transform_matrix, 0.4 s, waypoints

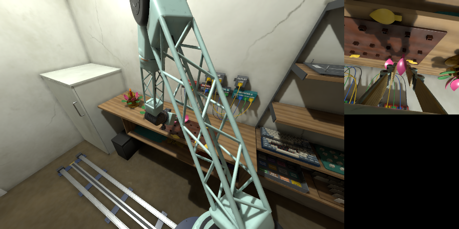R 757 -101 87, 53 -60 -60, 75 67 0, 36. Base. Head -20 37. Camera 62 181 682, 75 -27 -60, -34 -94 0
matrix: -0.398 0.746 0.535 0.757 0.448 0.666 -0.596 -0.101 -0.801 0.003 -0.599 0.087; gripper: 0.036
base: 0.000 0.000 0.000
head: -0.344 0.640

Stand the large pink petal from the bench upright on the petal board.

matrix: -0.396 0.749 0.531 0.757 0.452 0.662 -0.597 -0.101 -0.799 0.003 -0.601 0.084; gripper: 0.033
